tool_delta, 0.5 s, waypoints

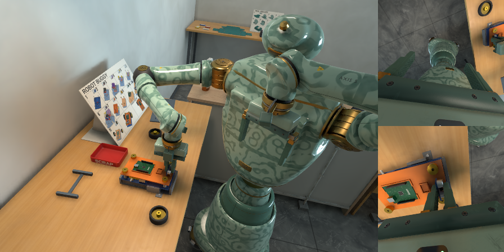R -16 637 621, -1 100 0, 97 1 -23, 13. L 223 378 464, 0 100 0, -70 0 71, 110. Base. Camera 728, 5 57 82, 100 -9 0

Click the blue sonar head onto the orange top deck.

R500501512499500501487 L500500500 B500500500
